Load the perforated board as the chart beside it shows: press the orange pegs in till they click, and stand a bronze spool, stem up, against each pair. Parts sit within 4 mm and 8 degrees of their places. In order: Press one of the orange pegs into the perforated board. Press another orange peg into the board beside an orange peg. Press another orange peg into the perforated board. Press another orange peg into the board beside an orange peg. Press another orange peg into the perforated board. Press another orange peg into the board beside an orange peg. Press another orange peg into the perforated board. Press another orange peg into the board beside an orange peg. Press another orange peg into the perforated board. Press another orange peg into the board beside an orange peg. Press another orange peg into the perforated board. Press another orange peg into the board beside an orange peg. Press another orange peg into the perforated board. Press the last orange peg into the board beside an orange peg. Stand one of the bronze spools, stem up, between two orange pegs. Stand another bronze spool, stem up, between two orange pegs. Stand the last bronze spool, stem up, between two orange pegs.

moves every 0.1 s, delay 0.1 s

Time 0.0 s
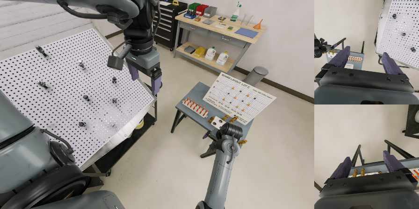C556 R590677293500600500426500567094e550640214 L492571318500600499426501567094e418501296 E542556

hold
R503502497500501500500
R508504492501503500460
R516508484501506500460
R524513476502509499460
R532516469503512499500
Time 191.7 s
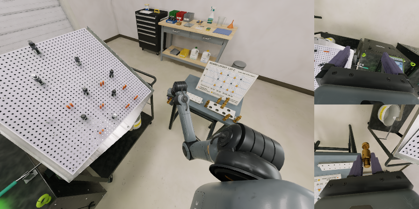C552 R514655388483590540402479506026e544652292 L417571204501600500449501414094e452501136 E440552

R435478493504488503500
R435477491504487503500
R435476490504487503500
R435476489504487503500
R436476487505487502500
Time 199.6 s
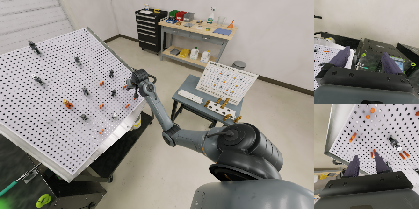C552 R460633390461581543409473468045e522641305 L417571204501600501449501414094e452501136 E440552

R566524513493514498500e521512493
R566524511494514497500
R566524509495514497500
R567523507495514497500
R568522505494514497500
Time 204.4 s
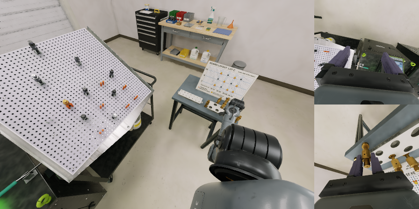C552 R646688364531594515457500590026e580651282 L417571205501600501449501414094e452501136 E440552

hold
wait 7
R501493500
R501487500
R500483501
R496483503500499499500
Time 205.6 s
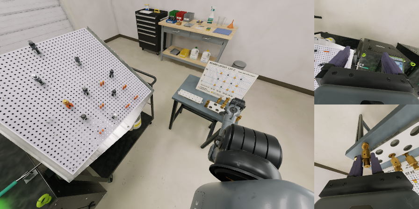C552 R646685364531594515457500590026e581651282 L417571205501600501449501414094e453501136 E440552

R487487508501496499500
R476491513502493498500
R463493518502489497500
R454491522502486496500
R447490523503484497500
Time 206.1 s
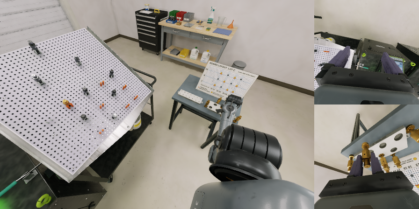C552 R633679371532592521445500583026e579652279 L417571204501600501449501414094e452501136 E440552

R442490522504483497500
R438490520504482498500
R438491517504482498500
R438491514504482498500
R437490511504482499500
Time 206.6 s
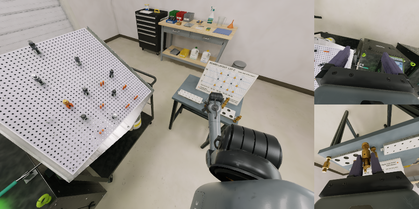C552 R600674382527588538421499561026e575653275 L417571205501600500449501414094e453501136 E440552

R436490507504482500500
R435491505504482500500
R435491502504482500500
R435490499503482501500
R435490495503482501500
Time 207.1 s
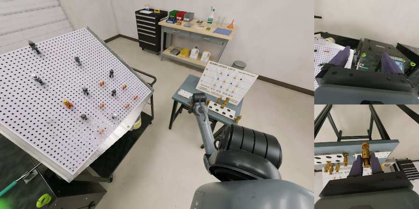C552 R565669385513585551405496531026e571654273 L417571205501600500449501414094e453501136 E440552

R435490493504482501500
R436489490504481501500
R436488488504481502500
R436488485504482502500
R437488482503482502500
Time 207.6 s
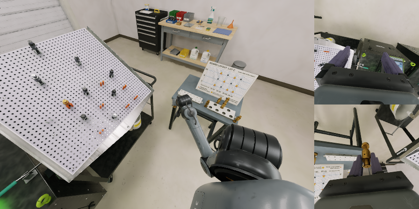C552 R525663378489581558401493492026e568655272 L416571205501600500449501414094e452501136 E440552

R440488480503481501500
R439487478504481502500
R439487476504482502500
R441486474504482502500
R442485472504481501500
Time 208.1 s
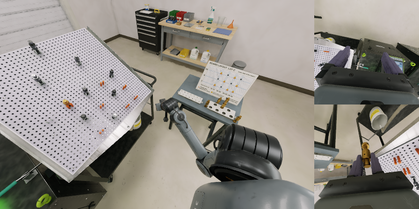C552 R492656366468577556410492458026e563655274 L417571205501600501449501414094e452501136 E440552

R442485469504481501500
R444485468504482502500
R445484467505482502500
R446483465505481501500
R447483464505481500500
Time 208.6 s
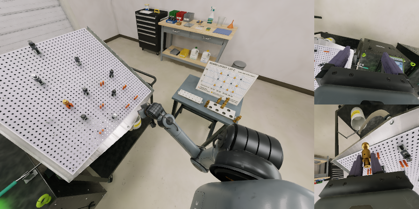C552 R464649349450572548427495431026e555655280 L417571204501600500449501414094e452501136 E440552

R447483462506482500500
R449483462507483500500
R451482463507483500500
R450483463507483500500
R452487465508485500500
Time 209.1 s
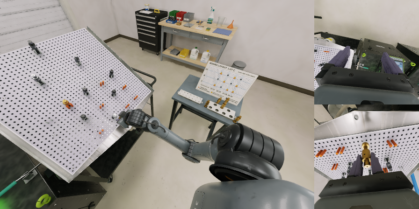C552 R432639327435567536457506410026e541652289 L417571204501600500449501414094e452501136 E440552

R457491471508487499500e475488524
R463498481506490499500e478488521
R468504488505493500500e483489517
R476512496503496500500e492492515
R484518503501498500500e498494513
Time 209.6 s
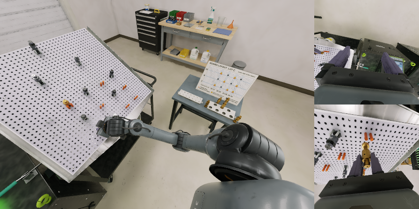C552 R414638316430564532473517405026e531646301 L417571204501600501449501414094e452501136 E440552

R491516506
R495511505
R498506503
hold
hold
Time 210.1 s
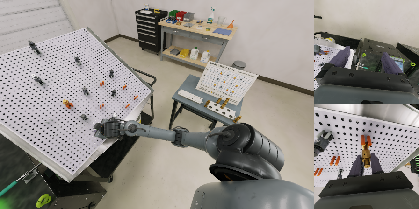C552 R410645318430564531474517405026e531645304 L417571205501600501449501414094e452501136 E440552

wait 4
R499499501
hold
hold
R500499500
hold
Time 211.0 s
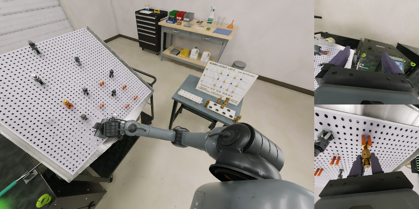C552 R410645318430564531474517405026e531645304 L417571205501600501449501414094e452501136 E440552

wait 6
R499504501
R498509503501500501500
R498510503
R499508501
R499506499
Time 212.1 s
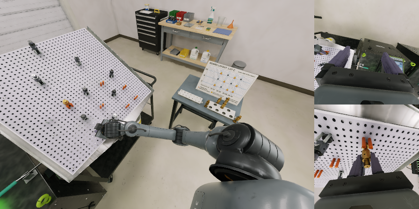C552 R409648319429563532473518405026e533644306 L417571205501600501449501414094e452501136 E440552

R500504499
hold
hold
R500501501500500500519
hold
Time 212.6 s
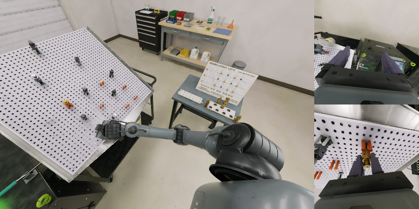C552 R409650319429563531474518405026e533644306 L417571205501600501449501414094e452501136 E440552

hold
hold
hold
R500500500
hold
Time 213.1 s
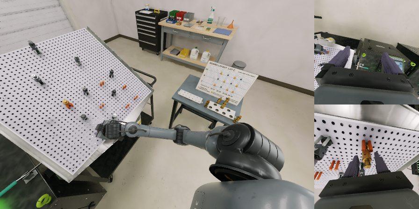C552 R409650319429563531474518405045e533644306 L417571205501600501449501414094e452501136 E440552

hold
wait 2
R503493498
R507486496
R511481494
R515479496499501499500
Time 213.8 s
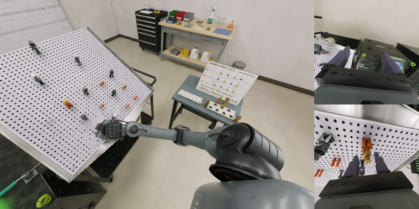C552 R413643317429563532474518405045e534645304 L417571205501600501449501414094e452501136 E440552

R522480505498505499500
R529484516497509499500
R538489529496513499500
R544495538494516499500
R548500543494517498500
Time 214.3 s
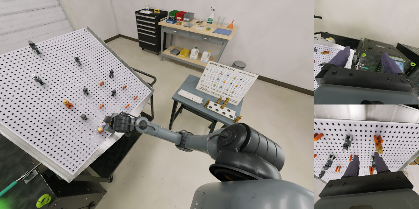C552 R430637329437567539456512411045e539650297 L417571205501600501449501414094e452501136 E440552

R550504545494518497500
R551507545495518497500
R551508545495518497500
R552509543496518497500
R553510541496518497500
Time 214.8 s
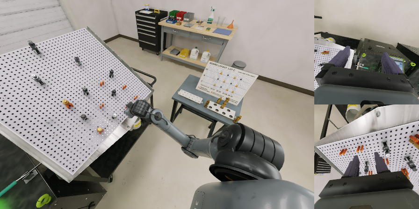C552 R458641352455574550430506429045e549652293 L416571205501600501449501414094e452501136 E440552

R555510540496517497500
R555510539496517497500
R556510537496517497500
R557510536496517497500e512500501
R558509533497517497500e512500503
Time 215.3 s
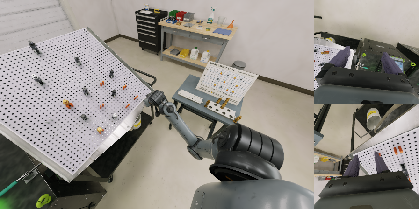C552 R489646373476580555411505454045e556653291 L417571205501600501449501414094e452501136 E440552

R559509531497517497500e514499504
R560509530497516497500
R560508529496516497500
R561507526496516498500
R562507524497516498500
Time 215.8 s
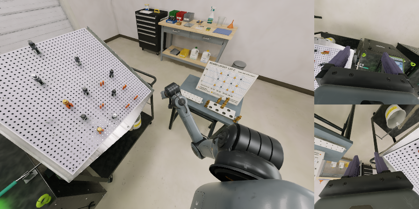C552 R522650389497585553402507482045e561652293 L417571205501600501449501414094e453501136 E440552

R563508521497516498500
R563507519497516499500
R563507517497515500500
R563507515497515500500
R564507513497516500500
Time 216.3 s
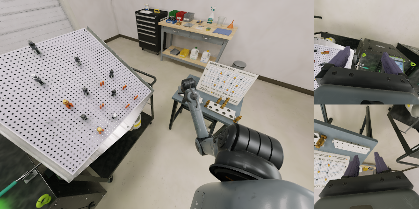C552 R557655399512588546401508511045e567651296 L417571204501600501449501414094e452501136 E440552

R564507511496516501500
R564509508496515502500
R564510506497515503500
R564512503497515503500
R562513501497515504500
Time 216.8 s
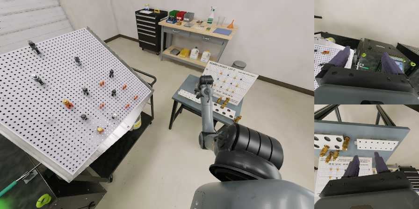C552 R593660403520592535408505539045e572648302 L417571204501600501449501414094e453501136 E440552

R554516499498514504500
R546519498499512504500
R533522498499509503500
R521522499499505502500
R509519500
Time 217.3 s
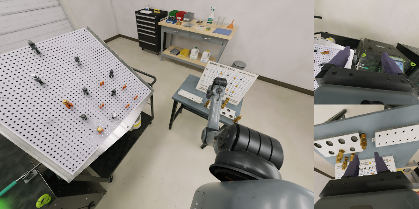C552 R615670402519594528417500556045e575645305 L417571205501600501449501414094e452501136 E440552

R502513500500501500500
R500507500
hold
hold
hold
hold
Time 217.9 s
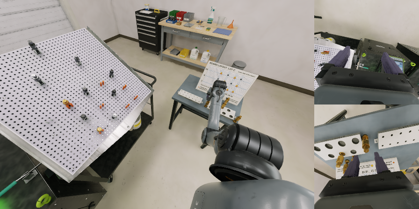C552 R616674402519594528418500557045e575646304 L417571205501600501449501414094e453501136 E440552

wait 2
R499508500
R499516500
R499522499
R500524500
R500521500
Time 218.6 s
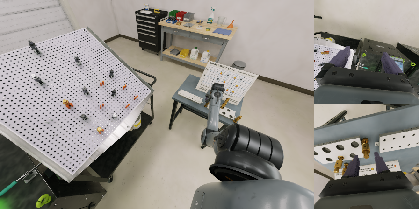C552 R616684402519594528418500557045e574647303 L417571205501600501449501414094e453501136 E440552

R500516500500500500460
R500510500500500500460
R500505500500500500460
hold
hold
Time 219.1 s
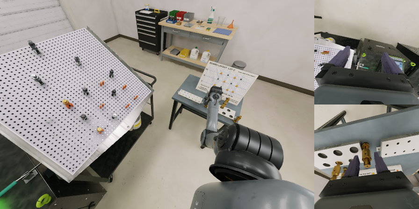C552 R616688402519594528418500557030e574647302 L417571205501600501449501414094e453501136 E440552

R500500500500500500470
hold
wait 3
R500493500
R499485500
R498477502501499500500
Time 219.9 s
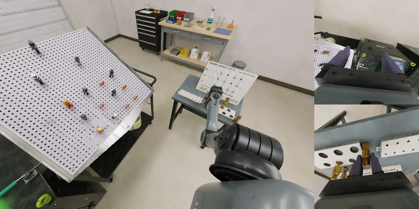C552 R616685402519594528418500557026e574647303 L417571204501600501449501414094e453501136 E440552

R494473502501498499500
R482472504501496499500
R467473506501493499500
R453474508502490499500
R444476508503488499500
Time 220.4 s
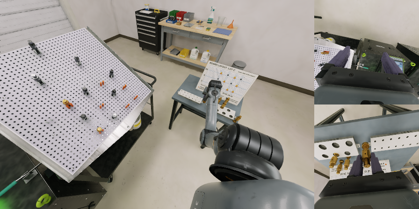C552 R602671404518593532412500547026e571647303 L417571205501600501449501414094e452500136 E440552

R439479506504486499500
R437481504504486500500
R436483502503486500500
R435483501503486500500
R435484499504487501500
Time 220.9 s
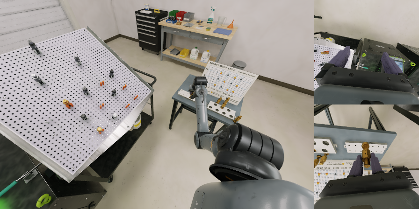C552 R567660406509591542403499523026e563649301 L417571205501600500449501414094e453500137 E440552

R435485497504487502500
R435485495504486502500
R435484493504486502500
R436484492504487503500
R436484490504487503500
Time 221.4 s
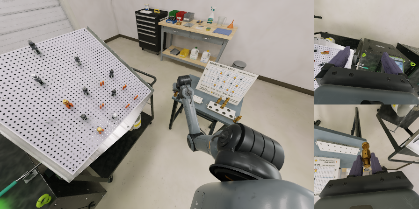C552 R531652403494587549400495498026e553650300 L417571205501600500449501414094e453500137 E440552

R436483488505486503500
R436483487505486503500
R437482485504487504500
R438481484504487504500
R438481482505486503500
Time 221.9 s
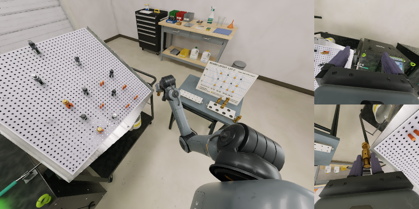C552 R496643395476582552405490472026e541649299 L417571205501600500449501414094e453500137 E440552

R439480481505486503500
R440479479505487504500
R440479478505487504500
R441479476505487503500
R441479475506486503500
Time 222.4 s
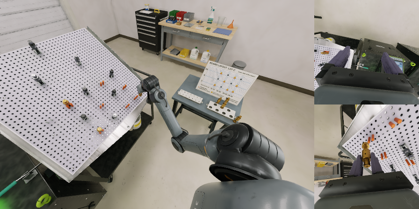C552 R463632383459575551415489448026e530646300 L417571205501600500449501414094e453500136 E440552

R442480473506486503500
R443480471506487503500
R443481470506487502500
R444483470506486502500
R445486470506487502500
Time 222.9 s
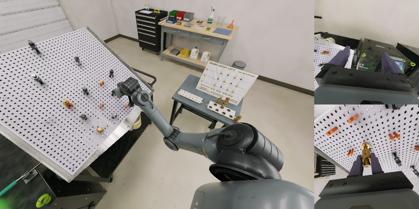C552 R431621368443568547432493427026e519641301 L417571205501600501449501414094e452500136 E440552

R448491471506488501500
R456499479506490501500
R463507486504492501500e493493505
R473514494502495500500e497495506
R482518502501498500500e500498504
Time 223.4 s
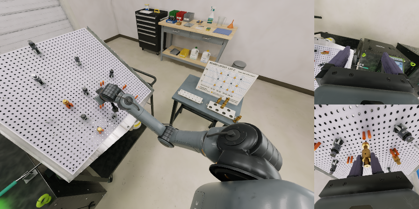C552 R408623357435563542445500416026e513637304 L417571205501600501449501414094e453500136 E440552

R490516505
R495511504
R498505503
hold
hold
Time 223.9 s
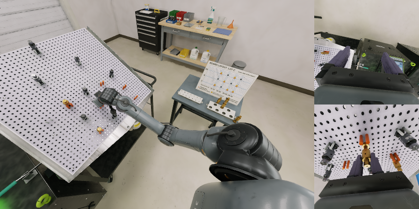C552 R405628359435563542446500416026e513636304 L417571205501600501449501414094e452501136 E440552

hold
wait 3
R498505501
R497511502
R497511501
R498508501
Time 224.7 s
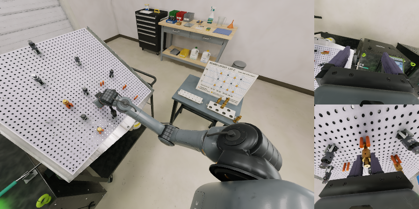C552 R404632359435563542445500416026e514637304 L417571205501600501449501414094e452501136 E440552

R499505500
R501503500
hold
R500500500
hold
